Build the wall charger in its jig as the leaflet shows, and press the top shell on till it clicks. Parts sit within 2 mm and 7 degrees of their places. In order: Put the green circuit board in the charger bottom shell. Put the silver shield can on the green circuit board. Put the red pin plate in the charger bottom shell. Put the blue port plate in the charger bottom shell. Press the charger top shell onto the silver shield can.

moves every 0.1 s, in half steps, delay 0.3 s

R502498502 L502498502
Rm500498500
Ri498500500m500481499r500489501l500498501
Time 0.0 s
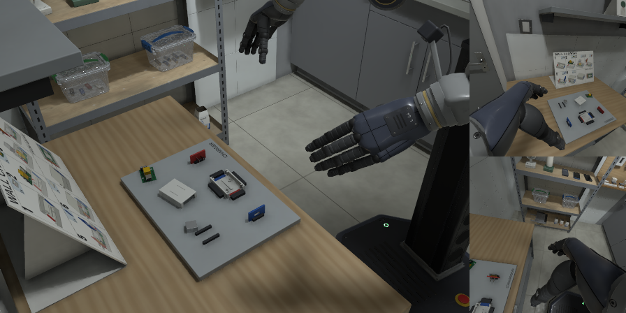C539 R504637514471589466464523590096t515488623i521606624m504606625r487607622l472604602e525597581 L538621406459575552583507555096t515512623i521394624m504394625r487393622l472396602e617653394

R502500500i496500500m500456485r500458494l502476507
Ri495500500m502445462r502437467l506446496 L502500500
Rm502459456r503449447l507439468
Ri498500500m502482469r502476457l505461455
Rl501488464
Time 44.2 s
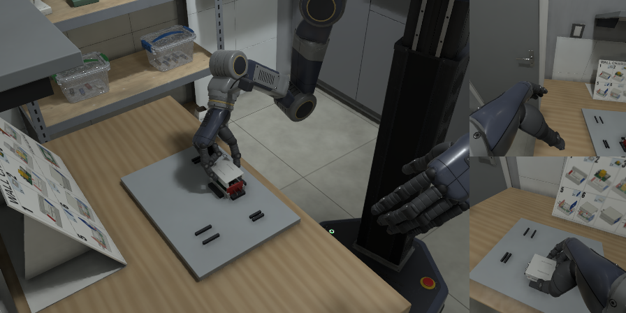C539 R486679456534588468419510442029t515516624i514575625m506545563r490542556l478541551e533682530 L553621376442575532555507583096t515512623i521394624m504394625r487393622l472396602e630653397

R503506504
R505504503
R505504503
R502504502498500502500
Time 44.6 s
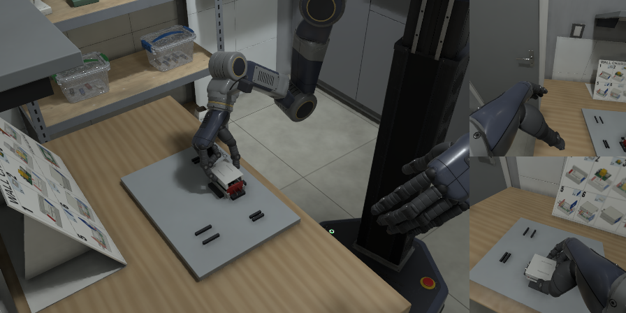C539 R486680456534588468419510442029t515516624i514575625m506545563r490542556l478541551e534682530 L553621376442575532555507583096t515512623i521394624m504394625r487393622l472396602e630653397

R500506502497500505500
R503506504493500507500t500520496r500501500
R503506504492500510500
R503506504494500511500
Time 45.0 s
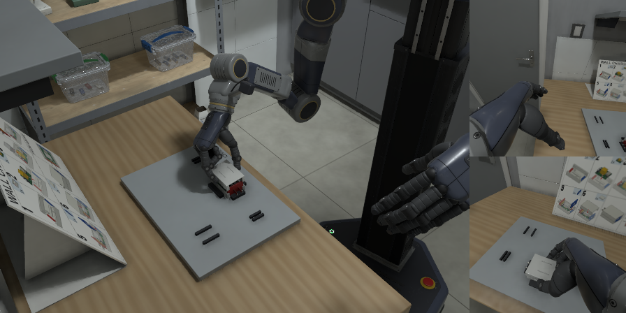C539 R487681456534588467419509442029t515516624i514575625m506545563r490542556l478541551e536682529 L553621376442575532555507583096t515512623i521394624m504394625r487393622l472396602e630653397

R503506504495500509500
R502508502
R500506502
hold
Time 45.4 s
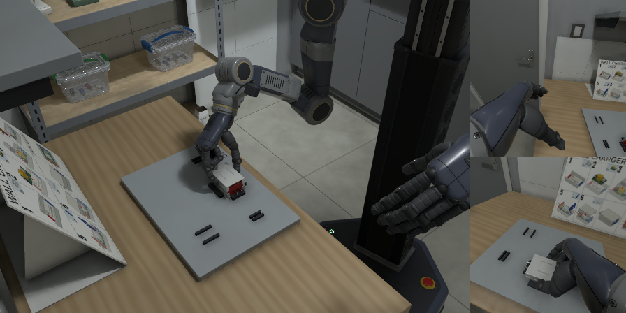C539 R487683457528589463419501441029t514516624i514576625m506545563r490543556l478541551e545683527 L553620376442575532555507583096t515512623i521394624m504394625r487393622l472396602e630653397

R500502502
hold
hold
R500504502t502532492i504470492m500500501l500500501
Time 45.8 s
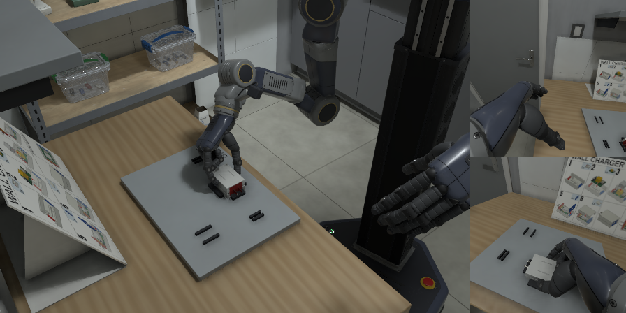C539 R487684457526589462419499441029t514516624i514576625m506545563r490543556l478541551e548683526 L553621376442575532555507583096t515512623i521394624m504394625r487393622l472396602e630653397

R500510502t504546483i507456482
R500516502t504547482i507456481
R500520500t504548481i507455480m500500499
R500522500t504546482
R502524500i506454480l500500499
R500526498
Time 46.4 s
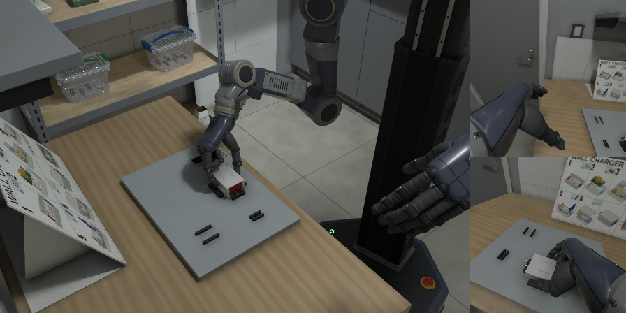C539 R487685457526589461419498441027t516518624i516576625m506545564r490543556l478541551e549683526 L553620376442575532555507583096t515512623i521394624m504394625r487393622l472396602e630653397

R500526498
R500526498
hold
hold
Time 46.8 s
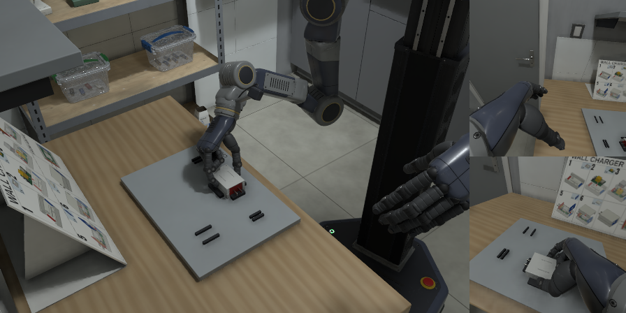C539 R487685457526588461419498441027t517519624i516577625m506545563r490543556l478541551e550683525 L553620376442575532555507583096t515512623i521394624m504394625r487393622l472396602e630653397

R500520498t501524494i502474494
R500516498t500501500i500500501
R500512498t500499500i500502500
R500506498t500498500i500503500
R502494500t499498500i500504500
R502484502t499492500i500508500m500499503r500499502l500499501
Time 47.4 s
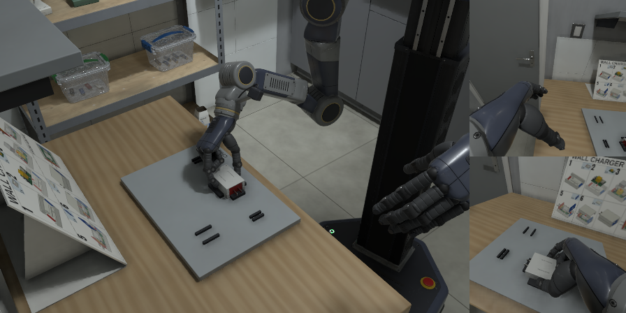C539 R487685457526589462419498441028t517518624i516577625m506545563r490543556l478541551e550683525 L553621376442575532555507583096t515512623i521394624m504394625r487393622l472396602e630653397

R503466506t499483500i500515501m500499506r500500504l501498505
R504448511t499477500i500520500r500498506l501499504
R506430525t499480498i500518498m500500506r500499503l501498504
R511422539t500489498m500500506r500500502l501499504
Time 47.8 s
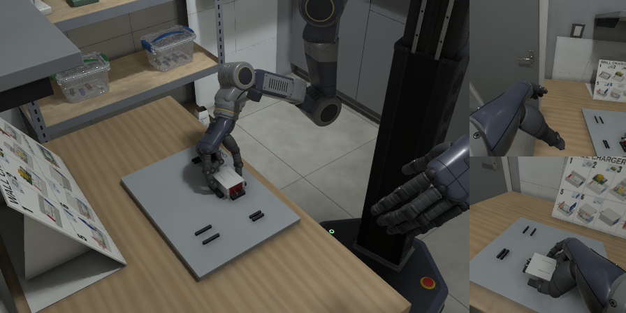C539 R487685456527589462419499441036t517513624i516582625m506544563r490543557l478541551e549683526 L553621376442575532555507583096t515512623i521394624m504394625r487393622l472396602e630653397

R516428554t500496499r500500502
R517440564l500501503
R516460554r500500502l500500502
R513478540r500500502l500500501
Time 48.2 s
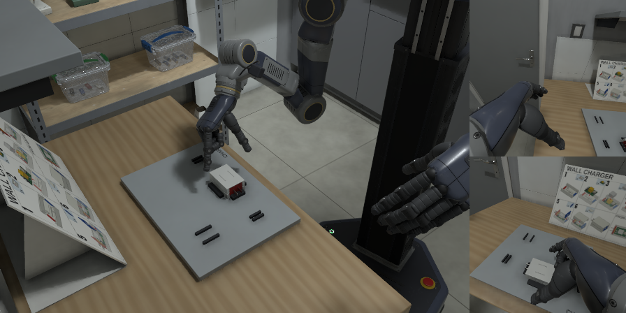C539 R488671461526589462419499442069t516489623i516602625m506543571r490541562l478539556e538682529 L553620376442575532555507583096t515512623i521394624m504394625r487393622l472396602e630653397

R509488527
R505494517r500499501
R502498510r500499501
hold
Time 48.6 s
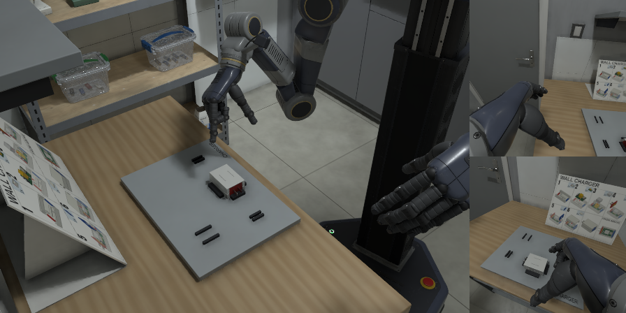C539 R491662472526589462419499442070t516488623i516601625m506543574r490541564l478539559e534682531 L553620376442575532555507583096t515512623i521394624m504394625r487393622l472396602e630653397

hold
hold
hold
hold
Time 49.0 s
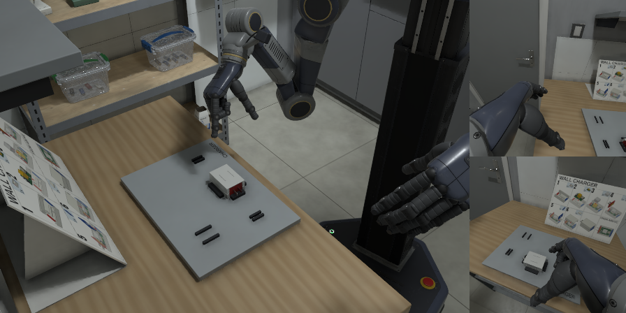C539 R492661474526589462419499441070t516488623i516601625m506543574r490540566l478539559e533682531 L553620376442575532555507583096t515512623i521394624m504394625r487393622l472396602e630653397

hold
hold
hold
hold
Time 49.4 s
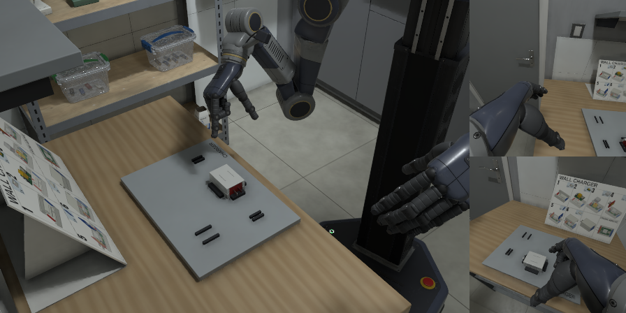C539 R492661474526589462419499441070t516488623i516601625m506543574r490540566l478539559e533682532 L553620376442575532555507583096t515512623i521394624m504394625r487393622l472396602e630653397

hold
hold
hold
hold
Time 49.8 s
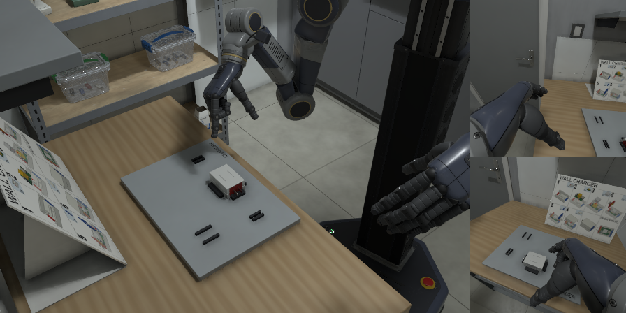C539 R492661474526589462419499441070t516488623i516601625m506543574r490540566l478539559e533682532 L553620376442575532555507583096t515512623i521394624m504394625r487393622l472396602e630653397

done
